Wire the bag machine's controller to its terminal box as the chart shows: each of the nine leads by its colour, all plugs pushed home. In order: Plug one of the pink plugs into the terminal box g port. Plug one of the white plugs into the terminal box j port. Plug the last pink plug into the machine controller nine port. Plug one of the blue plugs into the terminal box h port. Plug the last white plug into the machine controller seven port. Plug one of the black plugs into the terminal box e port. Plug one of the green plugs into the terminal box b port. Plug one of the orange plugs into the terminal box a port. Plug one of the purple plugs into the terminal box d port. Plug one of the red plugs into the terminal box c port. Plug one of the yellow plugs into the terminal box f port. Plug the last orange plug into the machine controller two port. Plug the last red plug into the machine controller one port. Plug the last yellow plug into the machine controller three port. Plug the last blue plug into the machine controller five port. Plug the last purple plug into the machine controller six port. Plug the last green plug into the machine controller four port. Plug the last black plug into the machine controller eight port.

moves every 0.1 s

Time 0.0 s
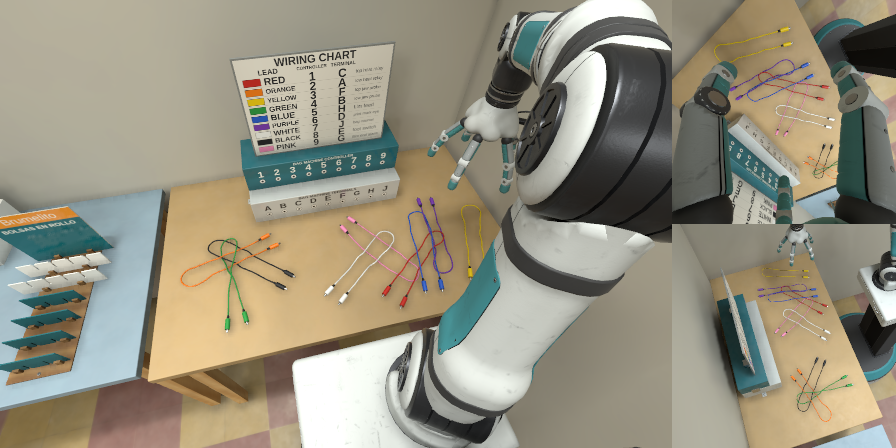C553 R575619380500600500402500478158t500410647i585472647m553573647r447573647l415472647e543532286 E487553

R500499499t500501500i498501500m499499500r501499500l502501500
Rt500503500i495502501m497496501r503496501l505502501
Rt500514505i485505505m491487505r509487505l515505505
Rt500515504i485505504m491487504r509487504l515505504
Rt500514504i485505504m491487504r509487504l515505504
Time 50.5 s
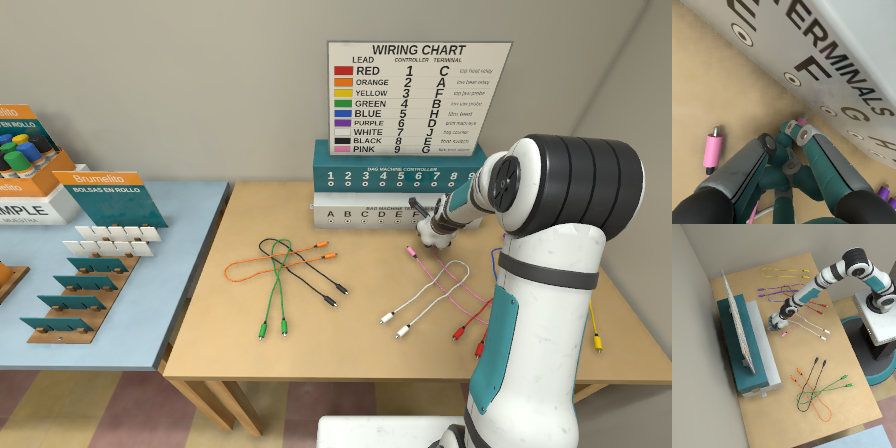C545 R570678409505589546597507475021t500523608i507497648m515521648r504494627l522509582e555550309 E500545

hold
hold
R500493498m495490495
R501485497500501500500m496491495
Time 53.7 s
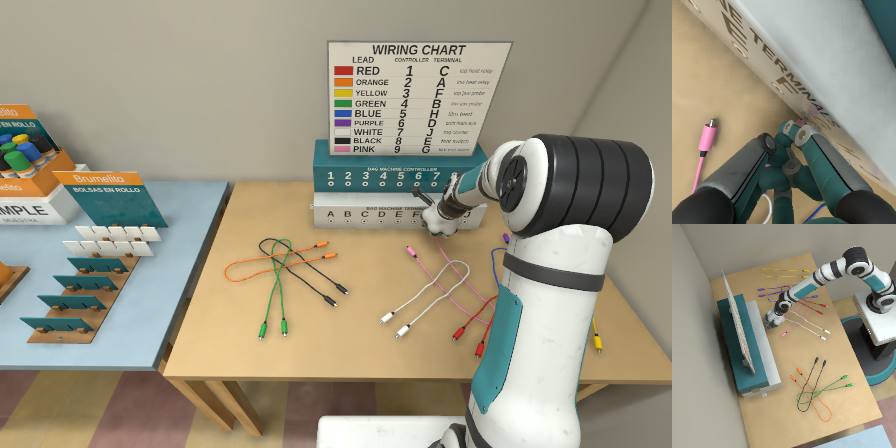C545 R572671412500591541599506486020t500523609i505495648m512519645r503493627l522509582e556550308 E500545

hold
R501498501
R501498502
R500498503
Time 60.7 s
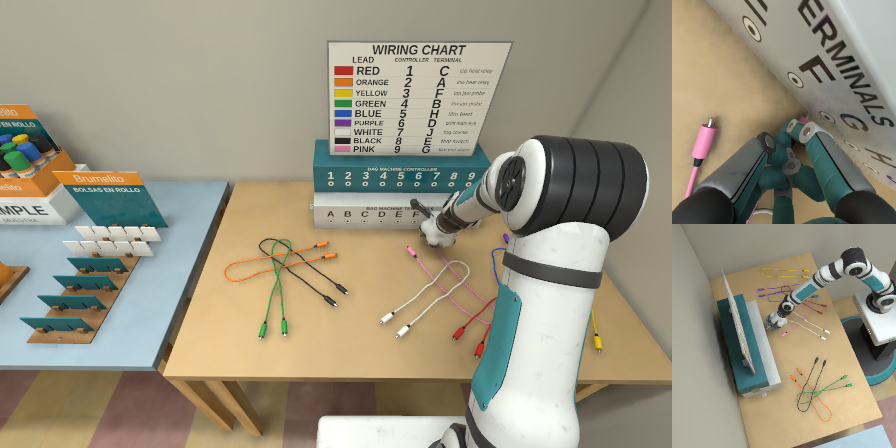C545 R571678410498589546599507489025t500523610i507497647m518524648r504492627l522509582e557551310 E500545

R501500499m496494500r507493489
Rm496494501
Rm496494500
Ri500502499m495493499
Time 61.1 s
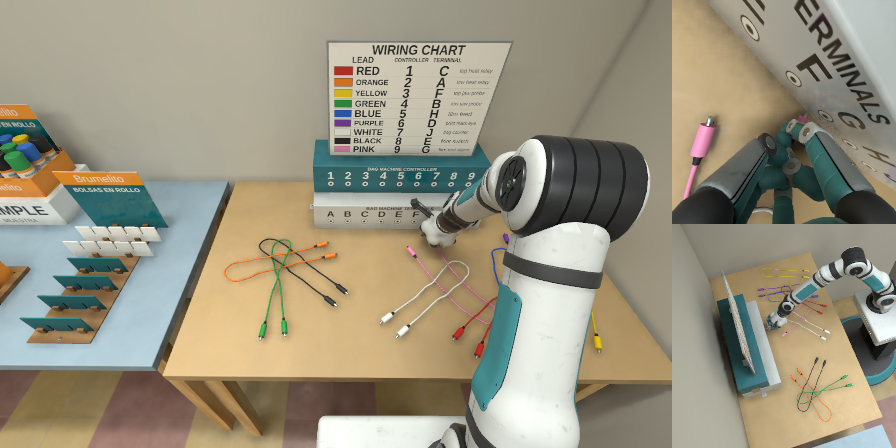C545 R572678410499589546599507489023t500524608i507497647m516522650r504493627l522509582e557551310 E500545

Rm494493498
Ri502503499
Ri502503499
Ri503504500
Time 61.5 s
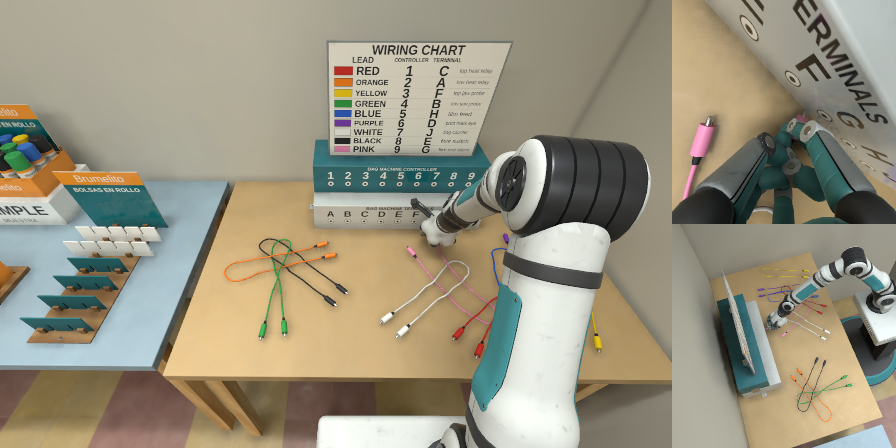C545 R572678410499589546599507489023t500523610i507497646m515521650r504492627l522509582e557551310 E500545

hold
R499500498i502505501
R499493496499501501500i501505501
R500486495500502501500i499506500
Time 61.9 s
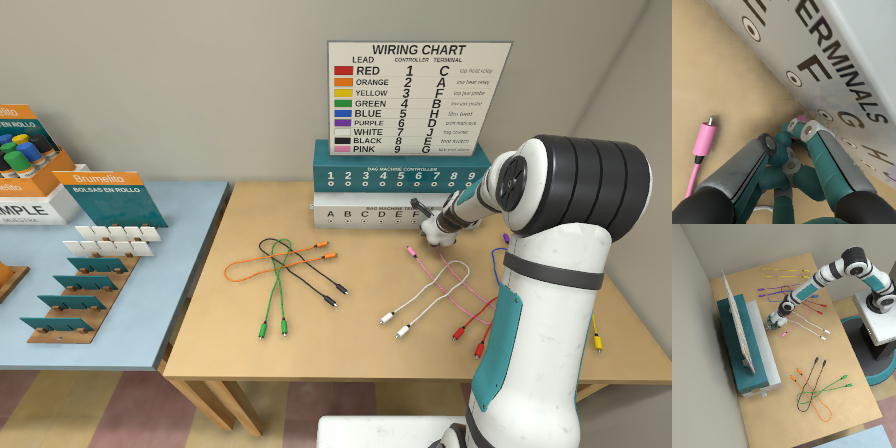C545 R572677409499589546599507488022t500523608i508497647m514521651r504493627l522509582e557550309 E500545

R501482494500505500500i498506500
R501484493500507500500
R501491496m496492498
Ri501505499m495492498
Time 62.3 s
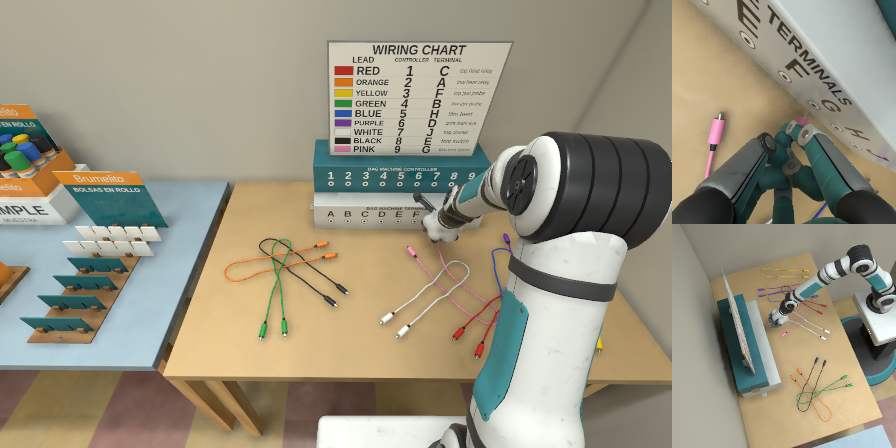C545 R572671407502589546598507481023t500523609i507498647m513522651r504492627l522509582e555547304 E500545

Ri504503500
Ri508502501
hold
hold
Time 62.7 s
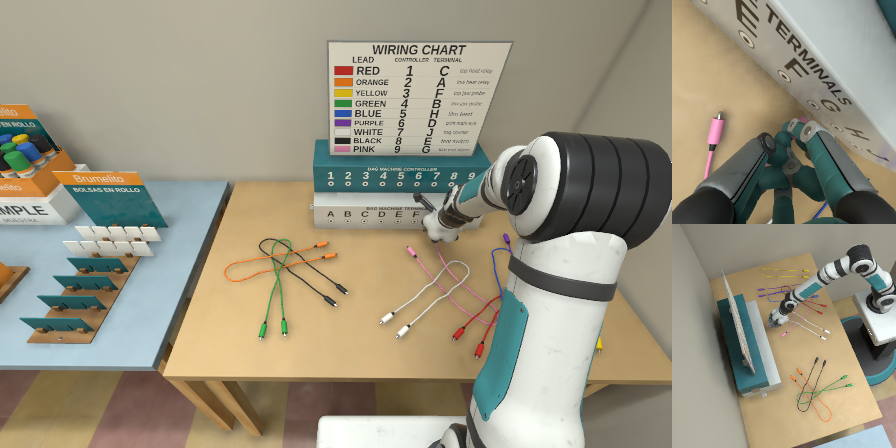C545 R572671407502589546598507481021t500523608i510497647m512521651r504493627l522509582e555547304 E500545

R500499499
Rt500504492i493502498
Ri490502496m497494498
Ri492499497
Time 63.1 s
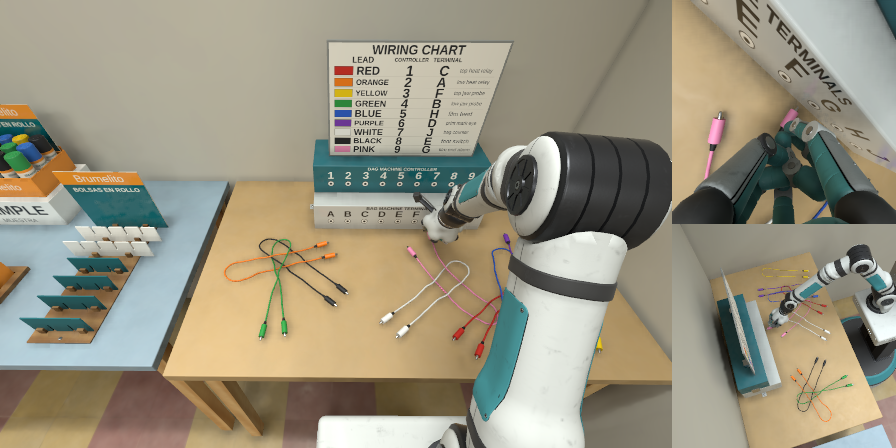C545 R572671407502589546598507481017t500523608i509498647m509515649r504493627l522509582e555547304 E500545

Rt500505492i498499499
Ri501499500
R505497496499495497500
R512495493497488494500
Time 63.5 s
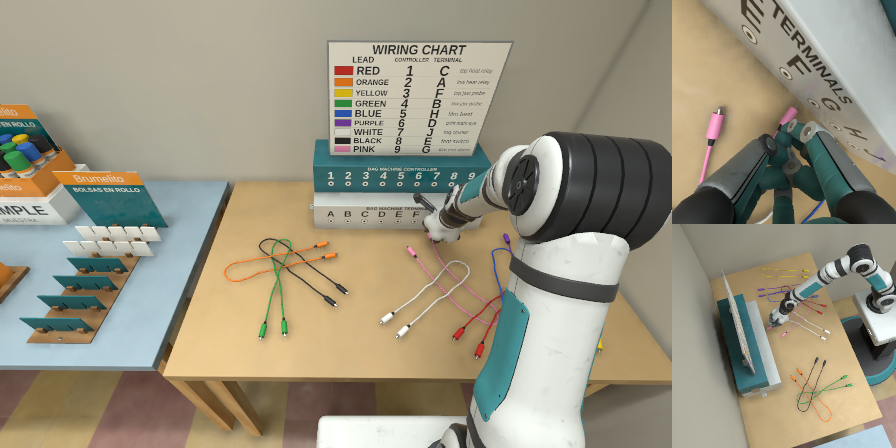C545 R573670406502589545599504487016t500524607i508498646m507514649r504493628l522509582e555547304 E500545

R517493490496484492500t500504491
R519492490496482491500t500504491
R516493491497483490500
R513494493498487490500t500504492
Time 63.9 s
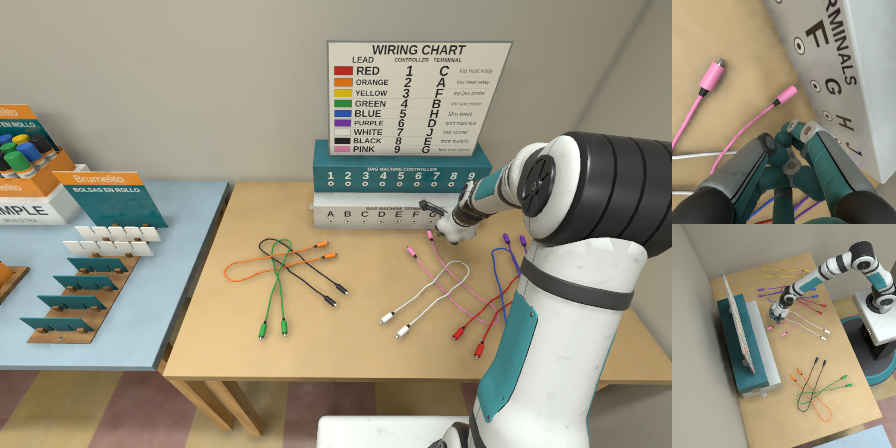C545 R580668402504591541599490513016t500523608i508498646m507514649r504493627l522509582e557545301 E500545

R507496495499492493500t500505492
R503498498t500505492
hold
Rt500504491
Ri504499500m504503500
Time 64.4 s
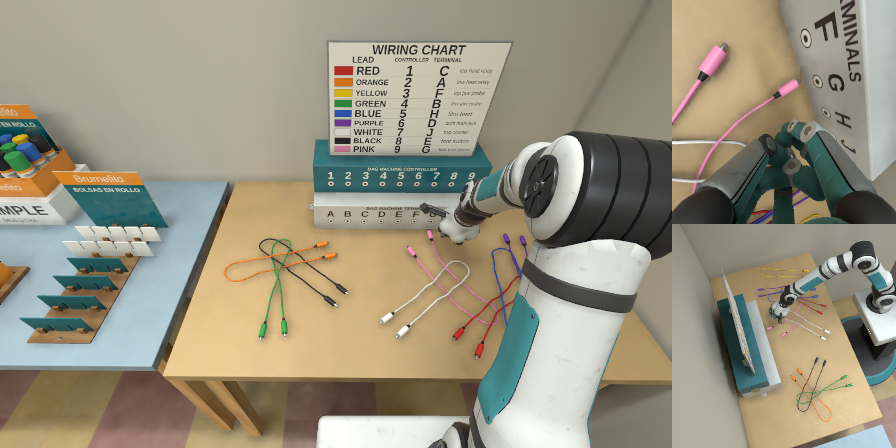C545 R582667402506591540597486517016t500524607i508498646m507514649r504493628l522509582e557545301 E500545

Ri506498500m506504500
Rt500504492i506498501
Rt500505492i506498500m505505499
Rt500505492i506498500m504505499
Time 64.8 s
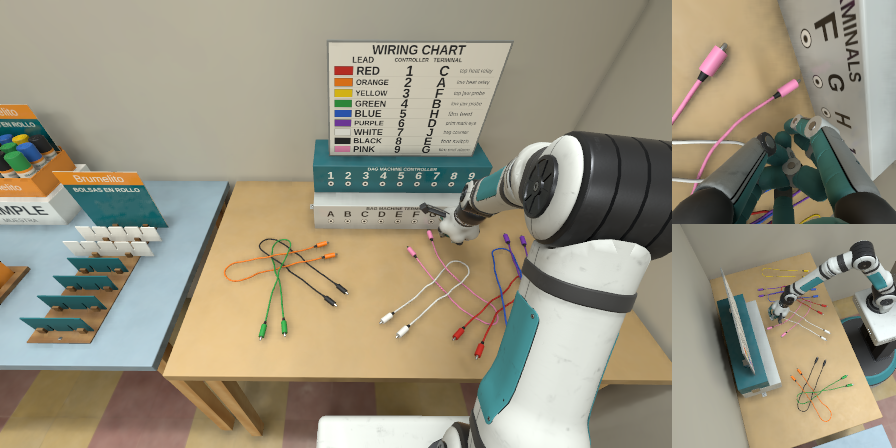C545 R582667402506591540597486517020t500523608i514496647m513517648r504492627l522509582e557545301 E500545

Ri506498500m504505499
Rt500504491i506498500m503504499
Ri506498500
Ri507498500
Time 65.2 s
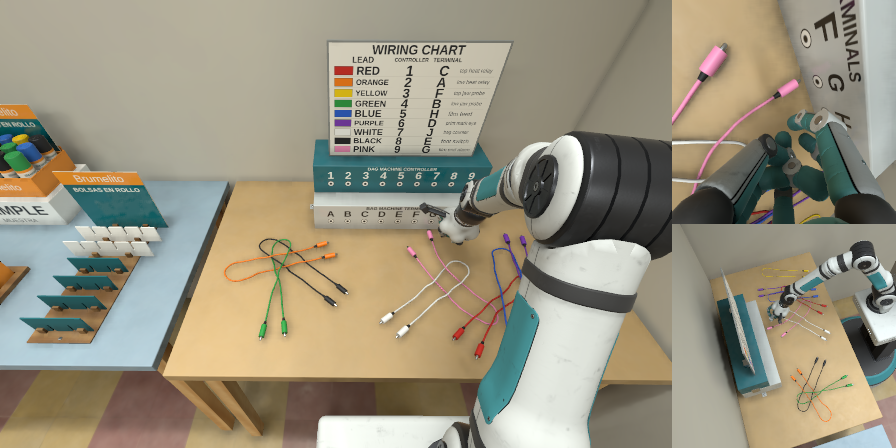C545 R582667402506591540597486517024t500523607i520494646m516522647r504493628l522509582e557545301 E500545

Ri507497501
hold
Ri503499500
Rt500505492
Rt500505492
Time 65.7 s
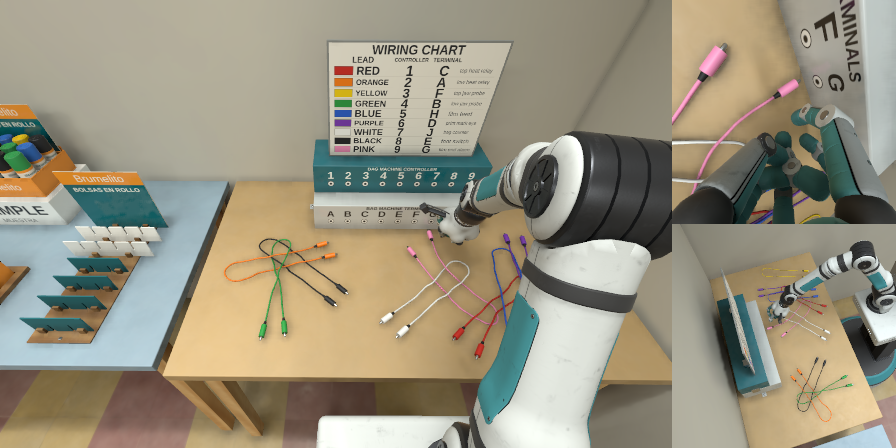C545 R582667402506591540597486517024t500523608i527491647m517523647r504493627l522509582e557545301 E500545

R495504502500496500500t500505492
R487509507500492500500
R482515511500490500500
R482519511500490500500
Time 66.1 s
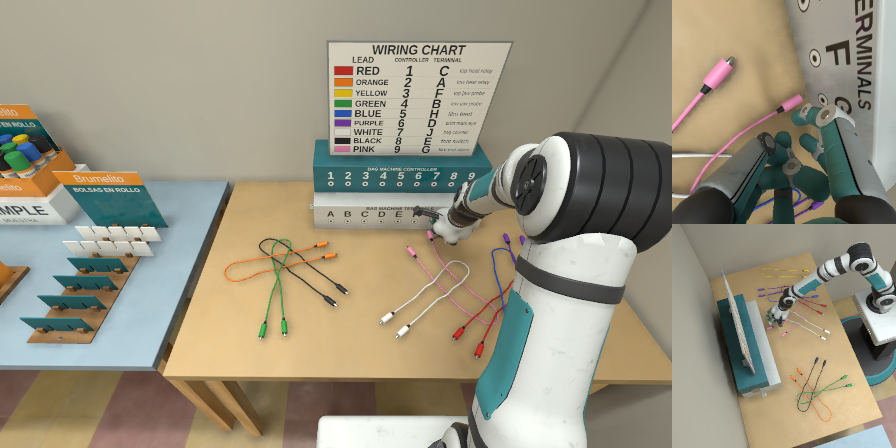C545 R578670404503591541596486525024t500523609i527491646m517523647r504492627l522509581e557547305 E500545

R488520507500493500500
R495517502
R500510499
R501504499
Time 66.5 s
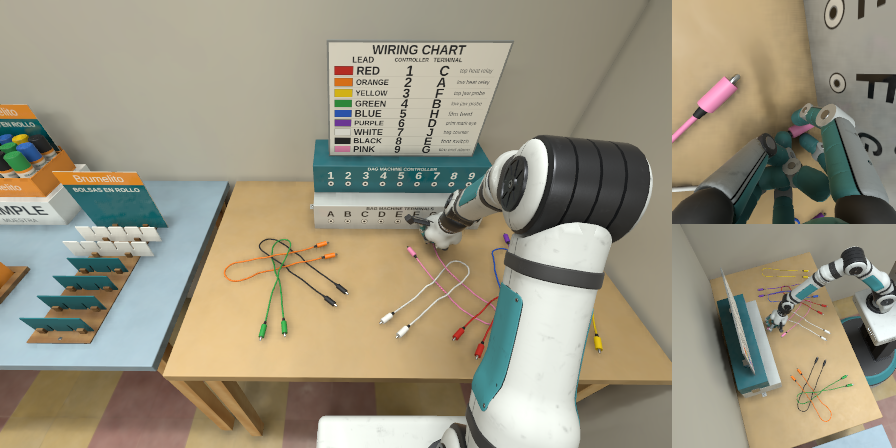C545 R573679407500591540593486532024t500524608i527491646m517523647r504493627l522509582e557551310 E500545

hold
R500499499
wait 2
Ri494502501m496495501
hold
Ri494502501m496495501
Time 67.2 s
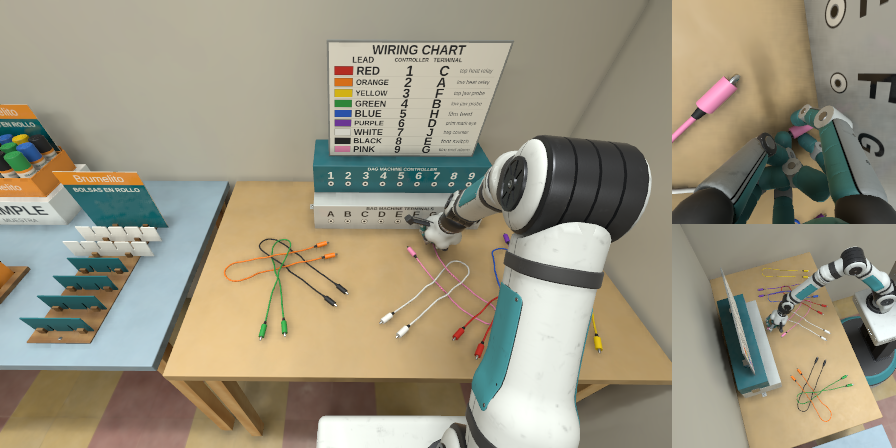C545 R573679407500591541594486532023t500523609i525492647m516521647r504492627l522509581e557551310 E500545

Ri494502500m495494499
Ri494502500m496494499
Ri494502500m495492498
Ri493503500m495492498
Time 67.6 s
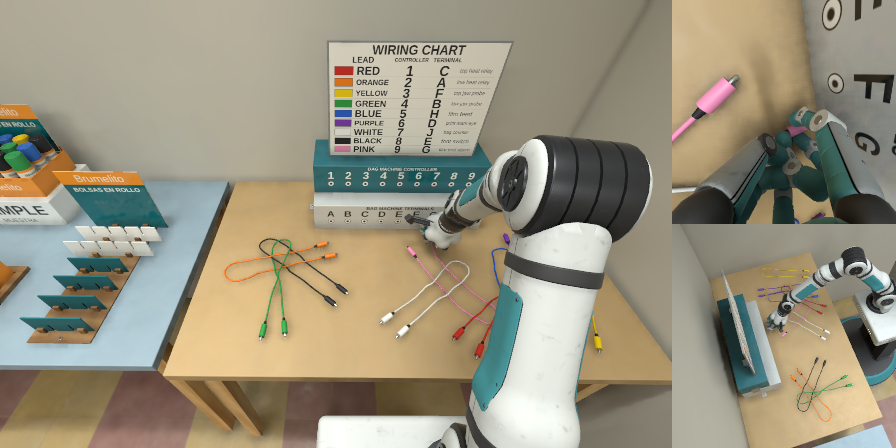C545 R573678407500591541594486532019t500524608i523492649m511516648r504492627l522509582e557551310 E500545

Ri492504499m495491497
Ri493504498m495490495
Rm497490494
Rm501492496
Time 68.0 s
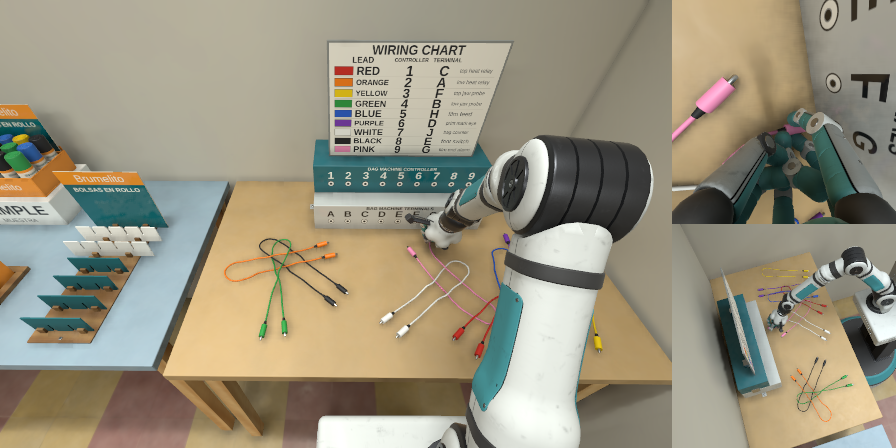C545 R573678407500591541594486532014t500523609i521492650m506512646r504492627l522509581e557551310 E500545

Rm505495498
Rm509497499
R501501497m512499500
R501494496m513500501
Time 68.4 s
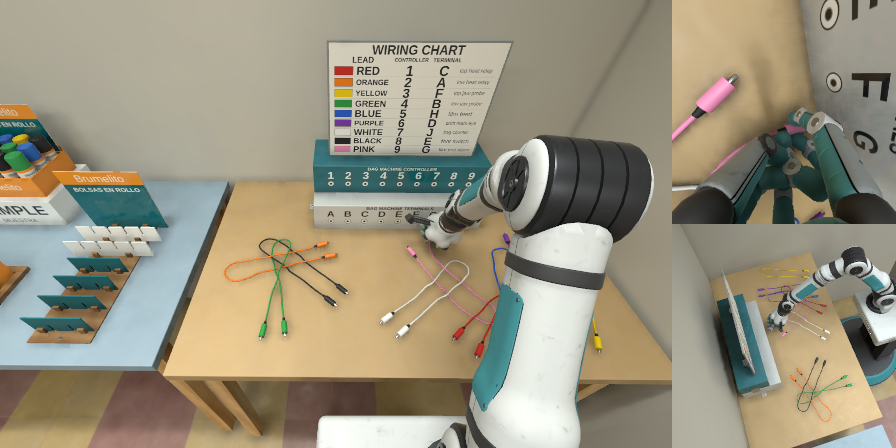C545 R574678407500591541594486532017t500524608i522491651m510513646r504492627l522509581e557551309 E500545

R501486495499502500500m511500502
R501482495500504500500m505498502
R501484496500505499500i495504499m495496500
R501492497m491499500
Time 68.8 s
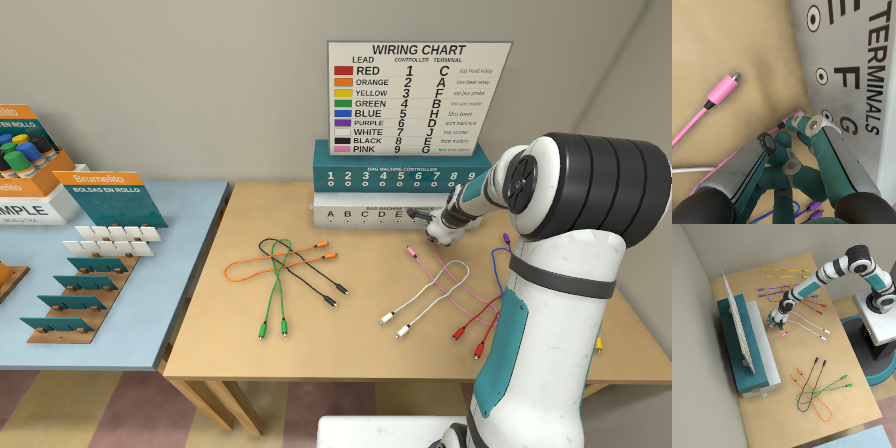C545 R574672405502591541595485528021t500523609i516495648m519513648r504492627l522509581e556547305 E500545

R501497499m491500499
Rm495501499
hold
hold
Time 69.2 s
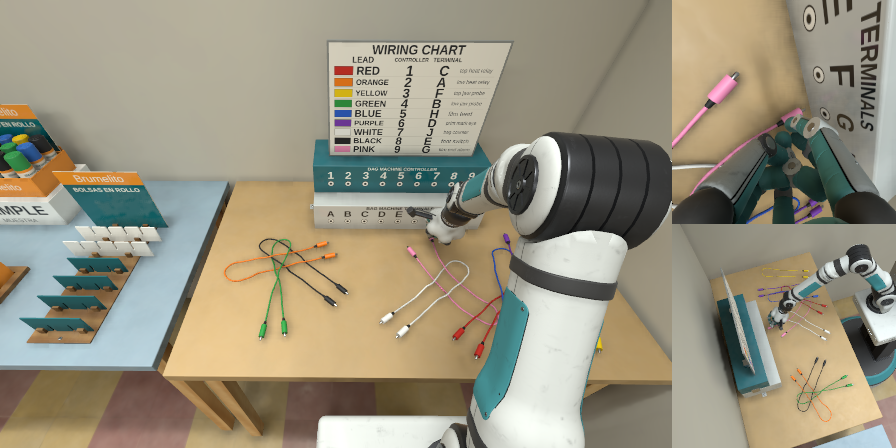C545 R574671405503591540595485527016t500524608i515495649m510513647r504492627l522509581e556547305 E500545

R501492498500500502500
R503485496499501502500
R507485491498504501500
R509490488497507501500
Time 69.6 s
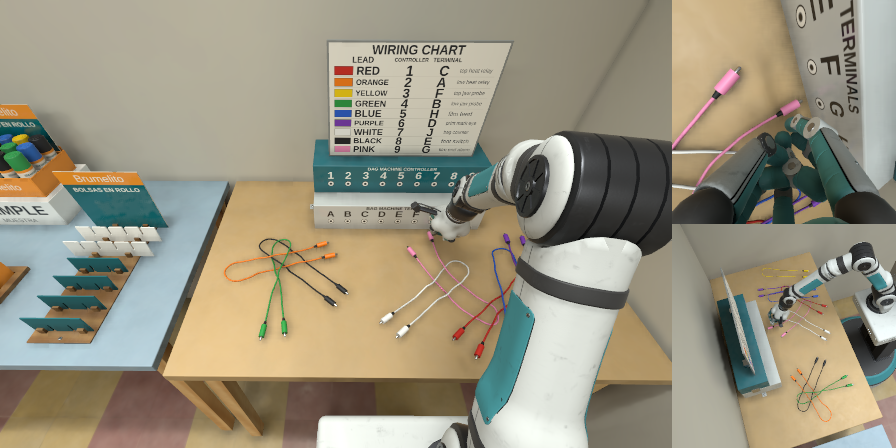C545 R576667403502592538596488523017t500524609i515495649m510513647r504492627l522509581e556545302 E500545

R509495488497507501500
R507497491498505500500
R504498495
R502498498499501500500t500504492
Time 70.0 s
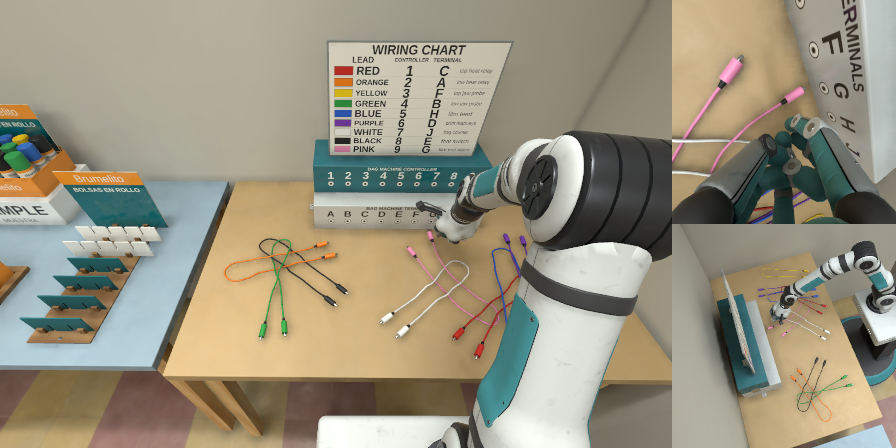C545 R578666400504593536598489518016t500524607i515495649m510513647r504493627l522509582e556544300 E500545

R501499499t500504492
hold
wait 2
Rt500504493i506498500m502503500
hold
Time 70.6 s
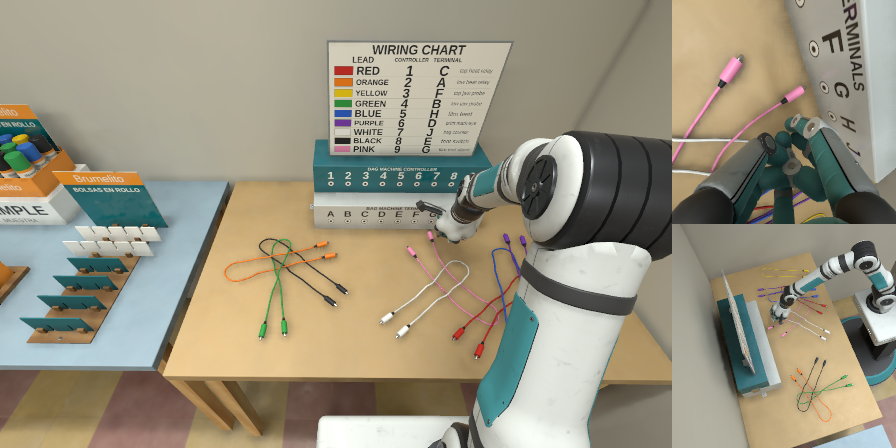C545 R578666400504593535598489517017t500523608i515495649m510513647r504492627l522509581e556544300 E500545

Ri506498500m502503500
Rt500505491i503499499
Ri500500498
hold
hold
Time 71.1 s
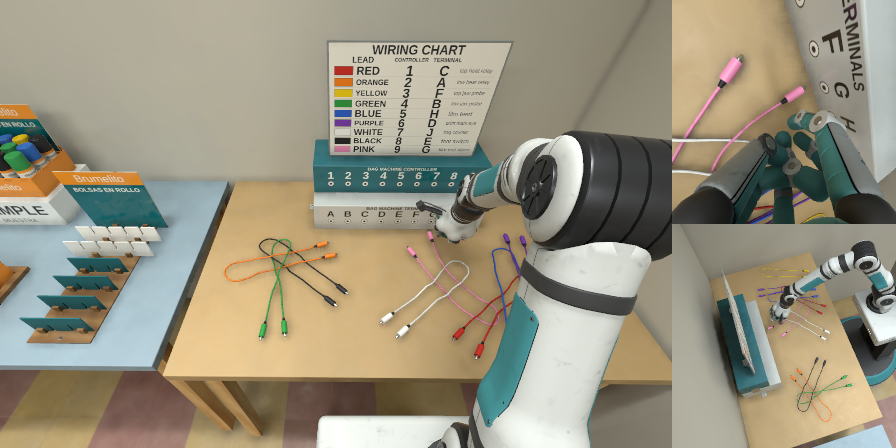C545 R578666400504593535598489517019t500524608i519494647m512516647r504492627l522509581e556544300 E500545

hold
hold
R495507503
R489515506
R487521507
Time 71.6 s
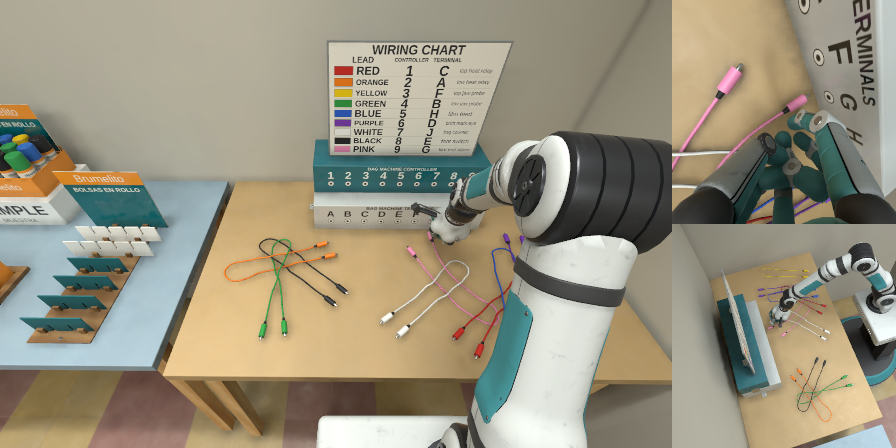C545 R575670402504594535598489517019t500524609i519494647m512516647r504492627l522509581e556546302 E500545

R488521506
R494518503
R498512500
R500506499
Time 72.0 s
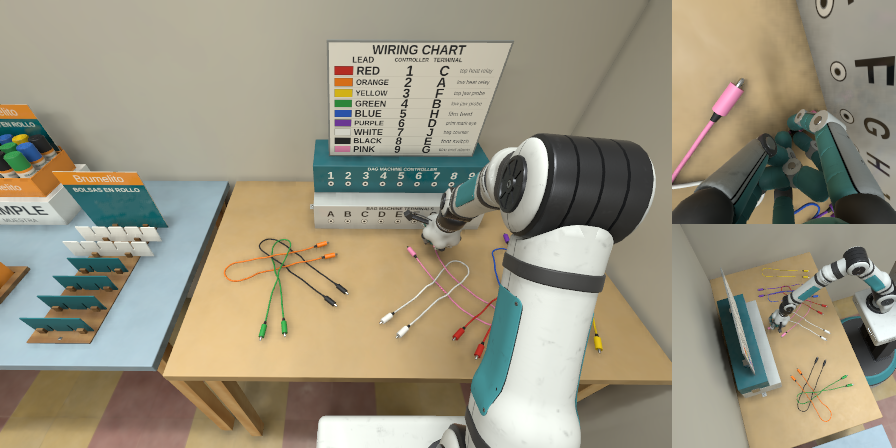C545 R573678403504594535598489517019t500524608i519494647m512516647r504492627l522509581e556549308 E500545

hold
hold
Ri494502500m496495500
hold
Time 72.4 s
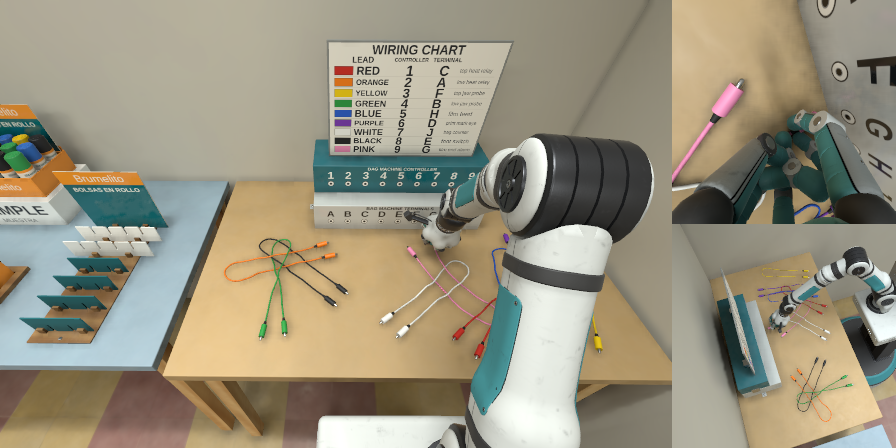C545 R573678403504593535598489517018t500524609i517494647m511515647r504492627l522509581e556549308 E500545

Ri494502500m496495500
Ri494502500m496495500
Ri494503500m497494500
Ri494504499m497493499
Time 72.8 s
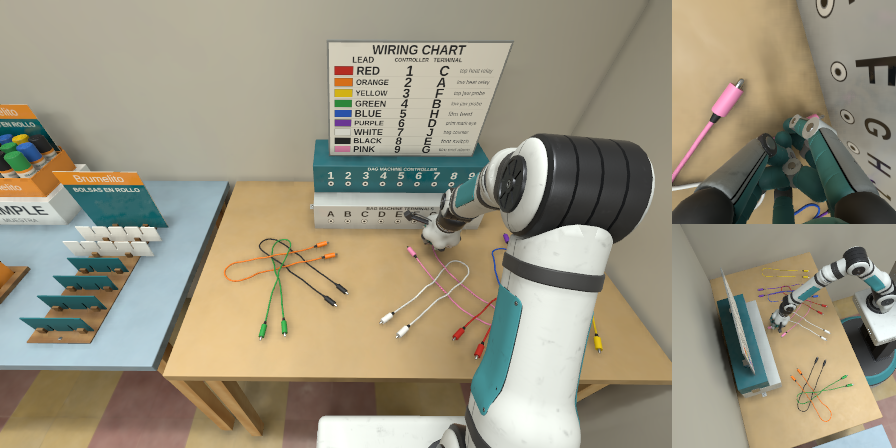C545 R573677403504593535598489517015t500524608i512495648m507512649r504492627l522509581e556549308 E500545

Ri493505497m496491496
Ri494506495m498490495
Ri498506497m501493497
Ri503506499m505495498
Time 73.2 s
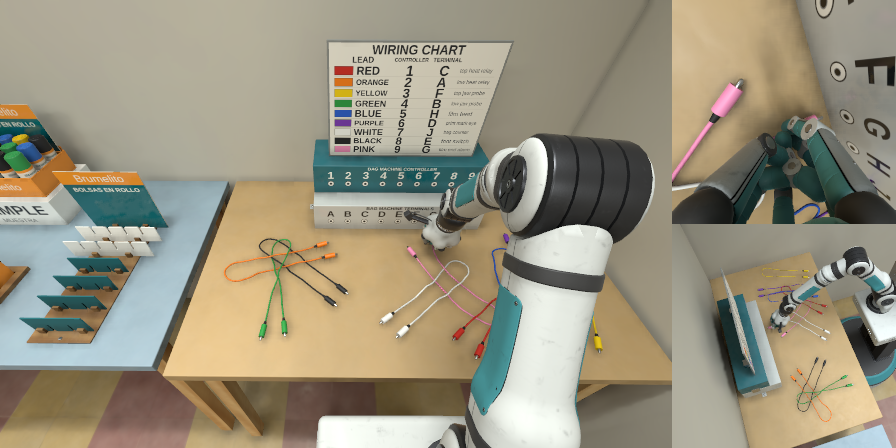C545 R573677403504593535598489517014t500524608i510495647m506511648r504493627l522509581e556549308 E500545

hold
hold
hold
R501497500
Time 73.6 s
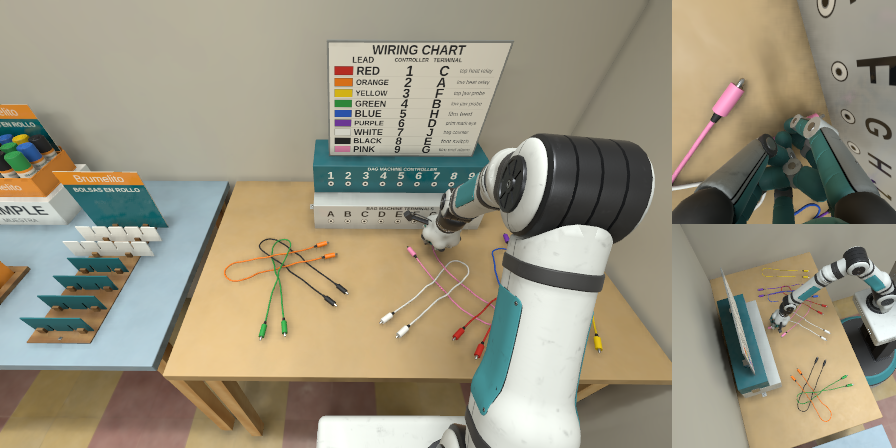C545 R573677403504593535598489517015t500524608i513496648m509511648r504493627l522509582e556549308 E500545

R501494499
R501489499
R500484499i496501498m496498498
R500481499i494501497m493497496
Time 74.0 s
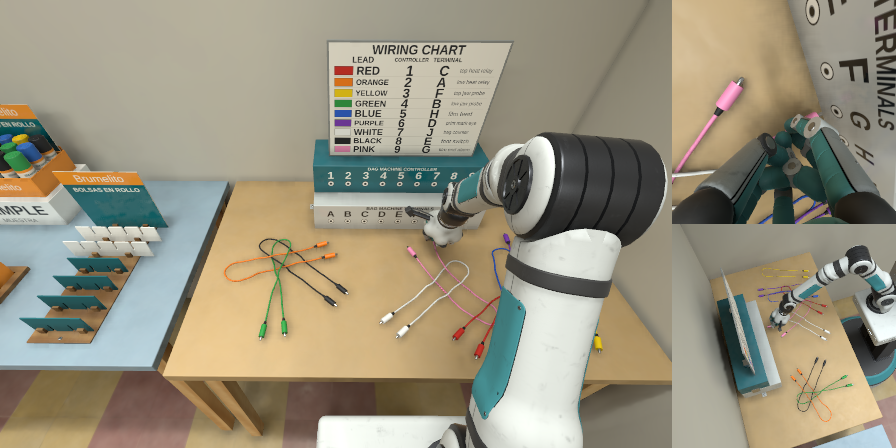C545 R573672403504593535598489518015t500524608i513496647m508511648r504493627l522509582e555548306 E500545

R500480499i492501495m492496495
R501483499t500504492i493502496m493495495
R501488500t500504492i496503497m498494497
Ri500503500m503494499
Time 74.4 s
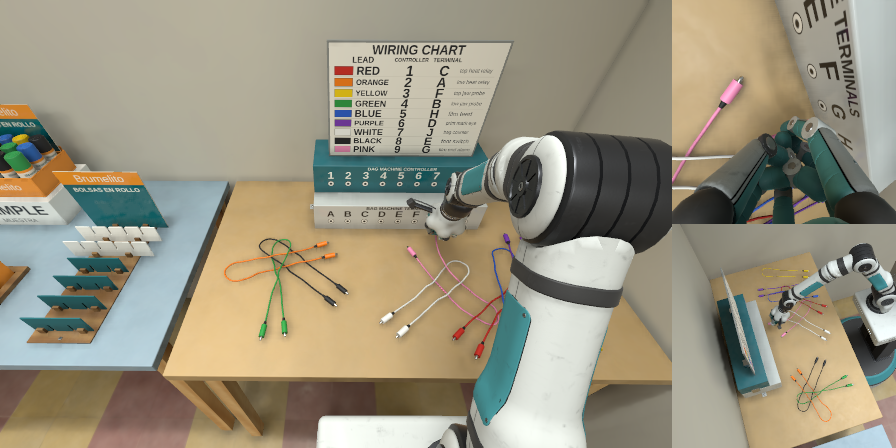C545 R573666403504593535598489517012t500524607i508495645m501510644r504492627l522509582e554545302 E500545

R500498499t500504492i502502501m509495501
Rt500504492i504503502m511497503
Ri505505502m512499504
Ri504507501m511499503
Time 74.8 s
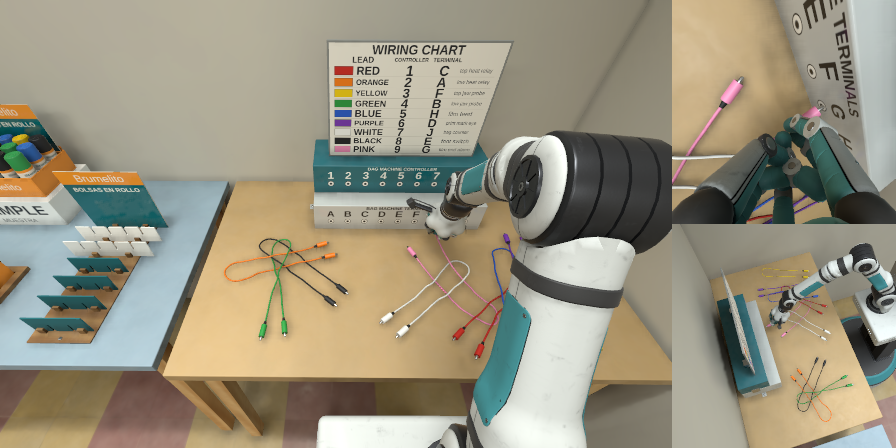C545 R573666403504594535598489517016t500524607i514495648m512510649r504493627l522509582e554545302 E500545

Rt500504491i501508499m505499500
Ri497508497m497498498
R501499498501499500500t500504492i493506495m491499497
R501499490502496500500
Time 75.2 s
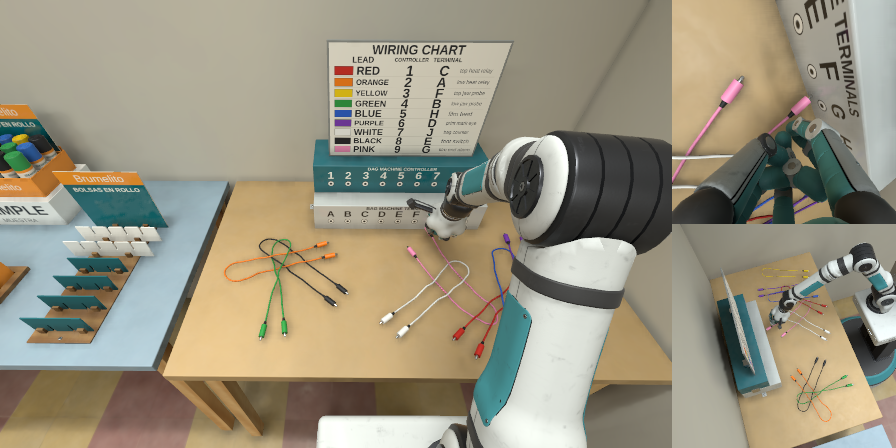C545 R573666402504593536598489519017t500523607i512500646m511513649r504492627l522509581e554545301 E500545

R501500481503492500500i498497500
R501503480505489500500t500504493
R502506486505488500500t500505493
R502507499503492500500
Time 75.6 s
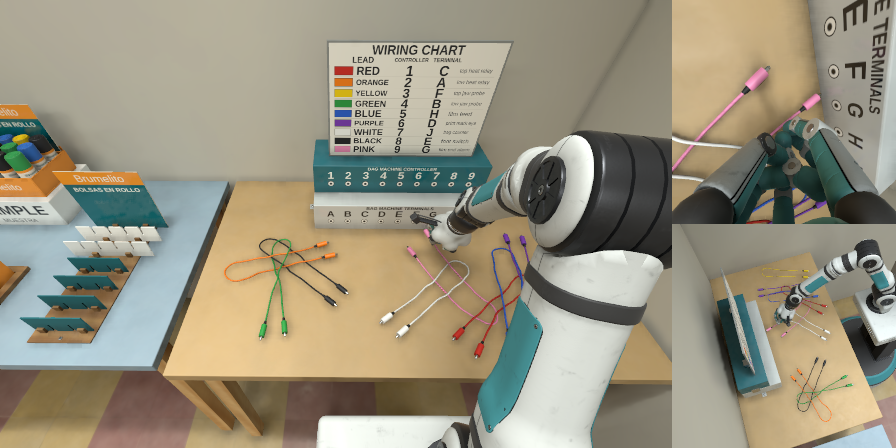C545 R573668397498591542594487533015t500524608i511497647m507511648r504492627l522509582e555543297 E500545

R501506509
R500504508t500504492
Rt500504492
hold
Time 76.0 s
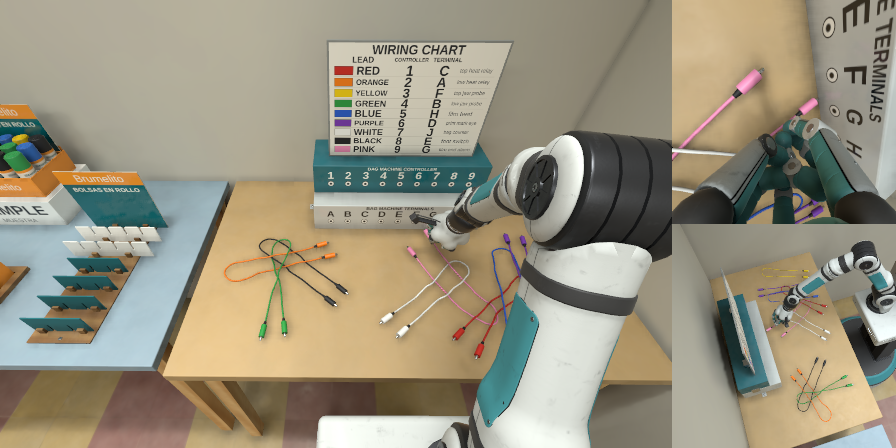C545 R573670399498591542593487534015t500524607i511497647m507511648r504493627l522509582e556544300 E500545

hold
Rt500504493
Rt500504492
hold
Rt500504492
R500498498t500504492
R497494493499497500500
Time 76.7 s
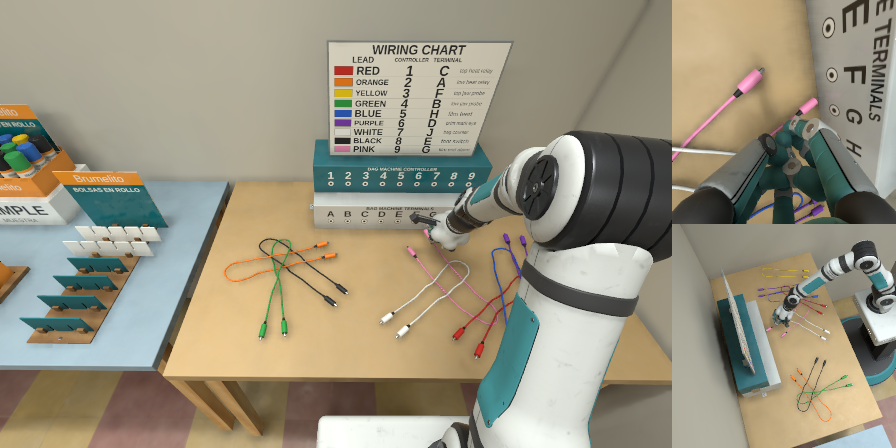C545 R573669399497591542593487534014t500524607i511497647m507511648r504493627l522509582e556544299 E500545

R493489487498494500500t500504492
R489490481497492500500t500504493
R487493477496491499500
R489496480496492499500
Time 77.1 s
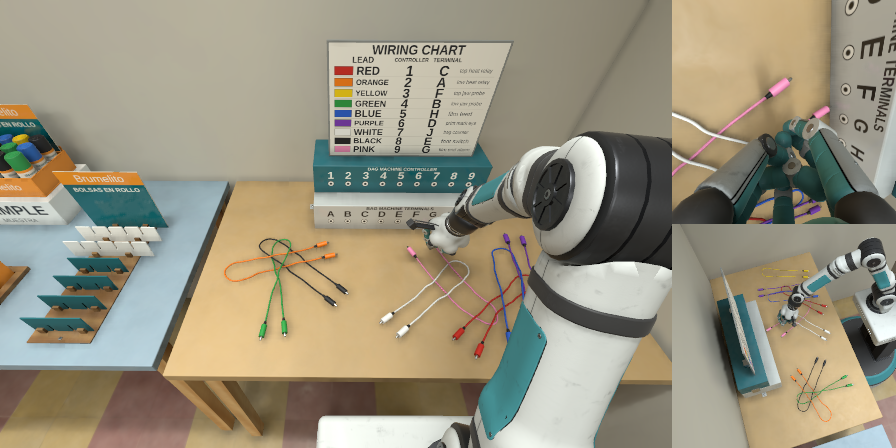C545 R568666390494593537588488546014t500524607i511497647m507511648r504493628l522509582e554541293 E500545

R492498486497494500500t500504492
R495499493t500504492
hold
R500499499500499500500
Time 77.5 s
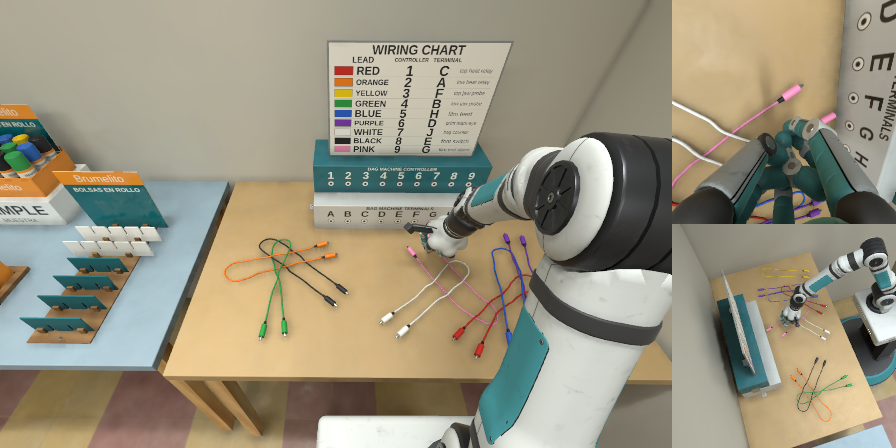C545 R566666388492593535586489550014t500523607i511497647m507511648r504492627l522509581e553540291 E500545

R501499499t500504493
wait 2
Rt500504492
Rt500504492
Ri506498501m505505501
Ri506498500m505505500
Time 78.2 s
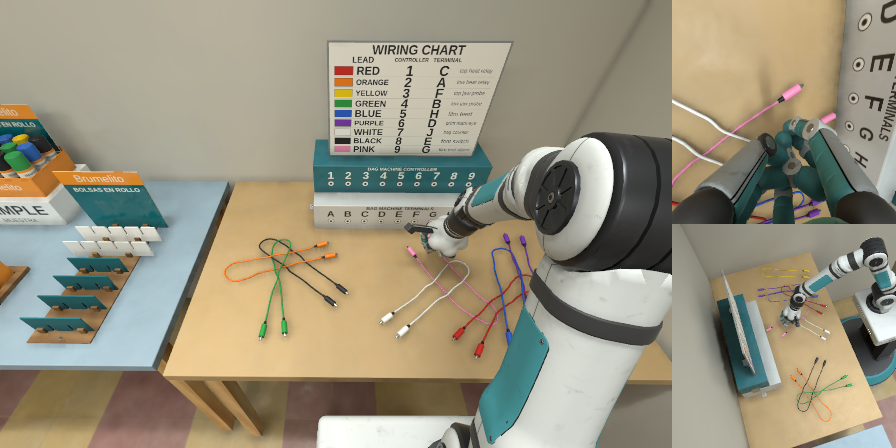C545 R566666388492593535586489550015t500523607i512496647m508512648r504492627l522509581e554540291 E500545

Rt500505492i506498500
Rt500505493i506498500m502503499
Ri504499500
Rt500504492
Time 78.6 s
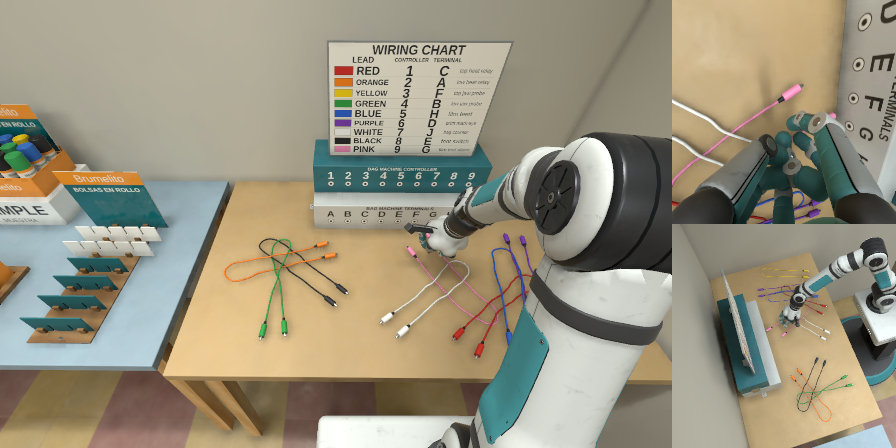C545 R566666388492593535586489550019t500524607i519494647m512516647r504493628l522510582e554540291 E500545

Rt500503492
Rt500503492
Rt500504492
Rt500504492
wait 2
R494507499500498500500t500504494r503497496l499499505
R488516500500496500500t500504493
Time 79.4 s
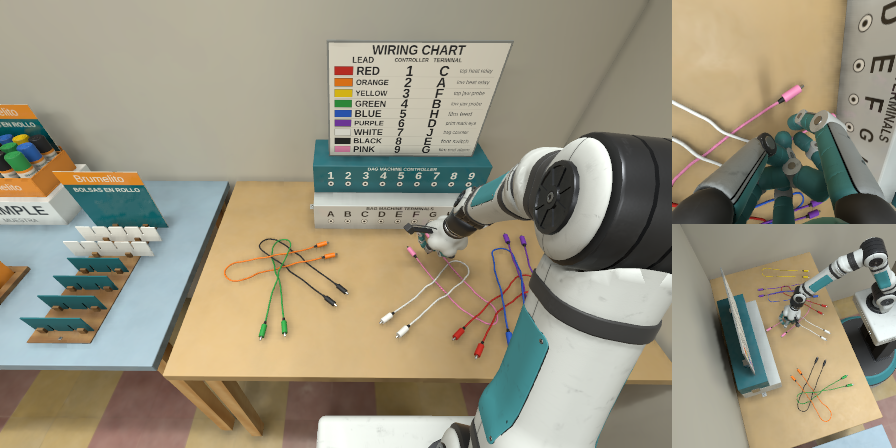C545 R565667388491593535585489551019t500523607i519494647m512517647r504492627l522509581e553540292 E500545

R486521500500495500500t500504493
R487522500500495500500t500504493l499499505
R492519499
R498513499t500504493l499499505
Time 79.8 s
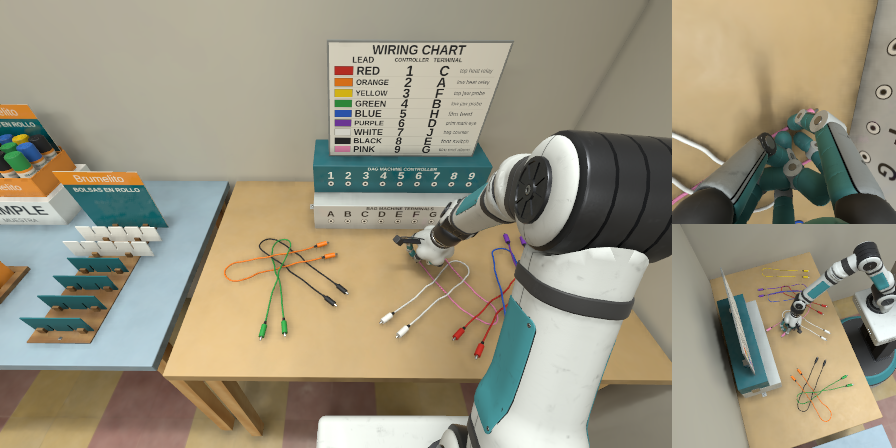C545 R559676388490594534582489557019t500524608i520494647m512517647r504493628l522509579e553543298 E500545

R500506498
Rr503497496
Rt500503495
hold
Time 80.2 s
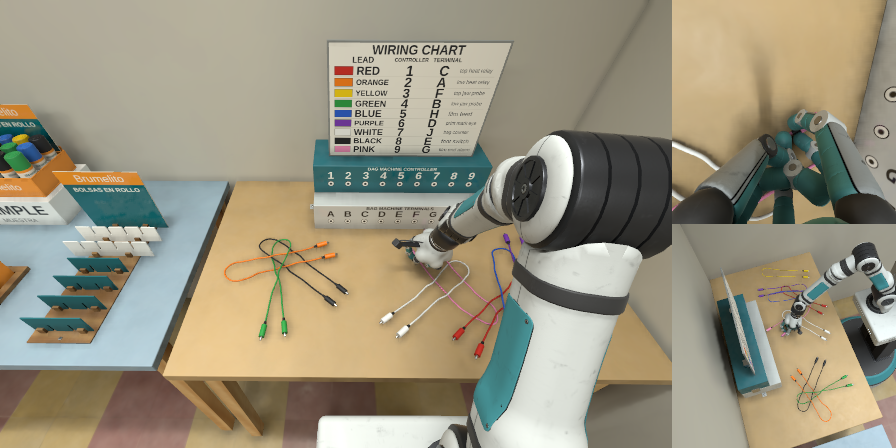C545 R559678388489593534582489557019t500524608i519494647m512517647r504493628l521509579e553544300 E500545

hold
Ri498501500m499498500
hold
hold
